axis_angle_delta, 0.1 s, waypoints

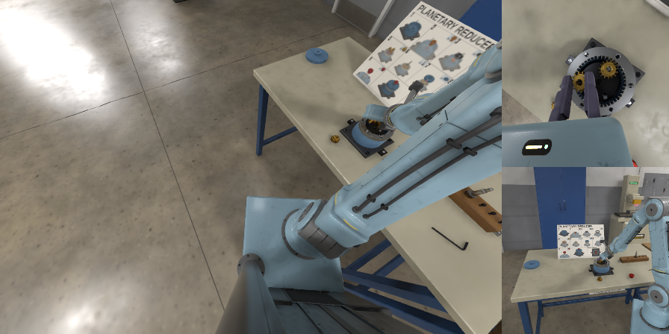R 447 -244 971, 66 -15 -73, -24 -97 -1, 19. Camera 2 188 1428, 43 3 -90, 6 -100 0

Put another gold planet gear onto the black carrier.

position: 0.1 -0.1 -2.2; rotation: -0.13 0.87 -0.48 0.4; gripper: 0.0
